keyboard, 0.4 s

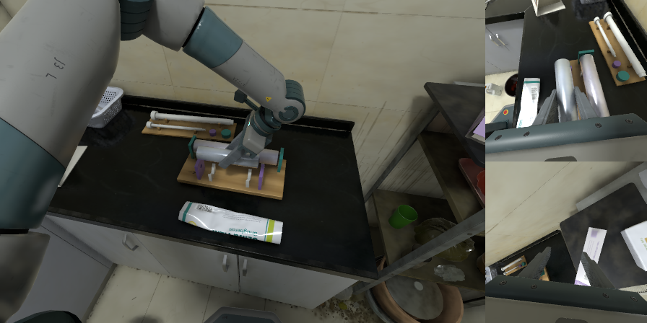R 580 172 459, -19 89 40, 67 42 -62, 78. L -50 478 435, -56 82 12, 20 -1 98, 42. Base. Head 6 49. Camera 1365, 0 75 66, 100 0 0

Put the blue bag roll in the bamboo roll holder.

L> f34 x6
